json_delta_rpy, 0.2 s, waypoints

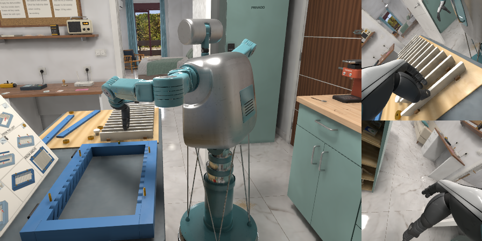R 261 -395 795, -8 0 -100, 100 0 -8, 96, tips 15 -12 123, 21 106 124, 4 106 125. L 280 386 950, 0 0 -100, -60 80 0, 13, tips 15 -33 124, 21 -61 126, 4 -61 125. Base. Camera -499 1140 1340, 52 -79 -33, -84 -54 -2

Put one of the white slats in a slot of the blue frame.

{"left": {"position": {"x": 0.0, "y": 0.0, "z": -6.0}, "grip": 0.13, "thumb": {"thumb_x": -0.2, "thumb_y": -0.2, "thumb_z": 0.4}, "index": {"index_x": 0.0, "index_y": -0.2, "index_z": 0.1}, "middle": {"middle_x": 0.0, "middle_y": 0.6, "middle_z": 0.7}}, "base": {"forward": 0.0, "left": 0.1, "turn_left": 0.0}}
